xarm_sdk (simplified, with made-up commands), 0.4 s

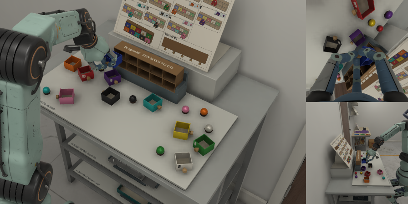R 447 156 925, 45 4 -89, 89 7 45, 6, tips 0 -5 145, 11 5 146, -14 7 146. Base. Camera -250 -589 1732, 57 43 -70, 63 -78 3
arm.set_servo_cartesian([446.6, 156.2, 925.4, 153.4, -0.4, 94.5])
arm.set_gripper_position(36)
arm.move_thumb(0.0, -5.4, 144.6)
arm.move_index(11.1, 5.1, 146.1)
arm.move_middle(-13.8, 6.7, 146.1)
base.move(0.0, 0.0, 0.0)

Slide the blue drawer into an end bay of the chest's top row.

arm.set_servo_cartesian([459.7, 155.6, 924.5, 152.3, 0.0, 93.4])
arm.set_gripper_position(0)
arm.move_thumb(0.0, -3.6, 143.7)
arm.move_index(3.0, 3.1, 142.1)
arm.move_middle(-5.6, 4.6, 142.8)
base.move(-0.2, 0.0, 0.0)
